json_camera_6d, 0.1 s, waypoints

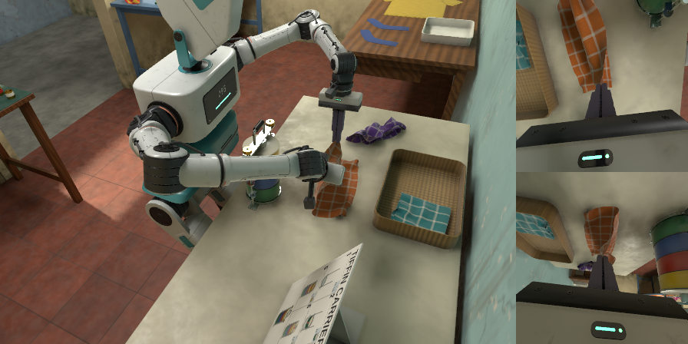R 197 8 1028, 34 9 94, -91 -24 35, 2. L 268 -115 1221, 5 82 58, -90 -21 37, 2. Base. Camera 855, -6 -75 -66
{"right": {"position": [0.197, 0.008, 1.028], "rotation": [-0.253, 0.967, 0.000, -0.907, -0.237, 0.349], "gripper": 0.002}, "left": {"position": [0.268, -0.115, 1.221], "rotation": [-0.426, 0.537, -0.728, -0.903, -0.212, 0.373], "gripper": 0.002}, "base": [0.000, 0.000, 0.000]}

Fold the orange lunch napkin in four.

{"right": {"position": [0.207, -0.016, 0.997], "rotation": [-0.246, 0.969, -0.005, -0.909, -0.229, 0.348], "gripper": 0.000}, "left": {"position": [0.284, -0.151, 1.181], "rotation": [-0.427, 0.550, -0.718, -0.903, -0.211, 0.375], "gripper": 0.000}, "base": [0.000, 0.000, 0.000]}
